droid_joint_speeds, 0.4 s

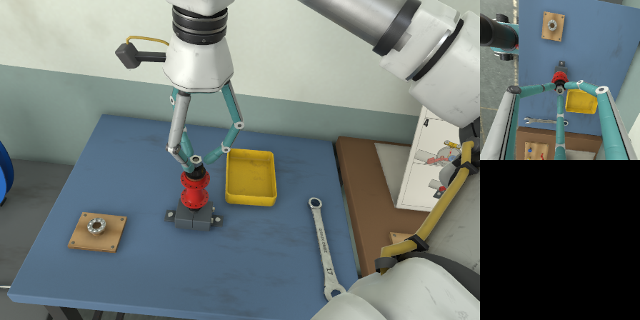R joints 100 49 -78 111 -83 103 -94, 460 -153 165, 0 0 -100, 92 -39 0, 23, tips 0 -18 199, 16 9 200, -15 10 199. Torso joints 266. Camera 86 -187 554, 70 -6 -71, 2 -99 11

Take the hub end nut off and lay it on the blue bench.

[0.06, 0.01, -0.08, 0.00, 0.03, -0.05, 2.11, 0.86, 0.000, 0.000, 0.000, 0.002, 0.002, 0.000, -0.003, -0.001, 0.001, 0.001]
